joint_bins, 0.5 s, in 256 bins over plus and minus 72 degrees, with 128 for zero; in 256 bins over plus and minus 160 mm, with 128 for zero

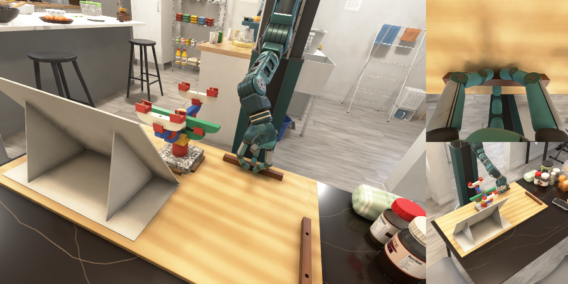R joints 4 5 67 42 -58 99, 418 37 31, 1 0 -100, -53 -85 0, 19, tips 0 -16 150, 13 8 150, -19 11 152. Torso joints 831. Base. Camera 977 51 444, -81 -23 -54, -34 93 12

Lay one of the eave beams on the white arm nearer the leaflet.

128 124 146 123 117 138 5 128 129 127 126 127 127 130 127 127 128 128 128 128
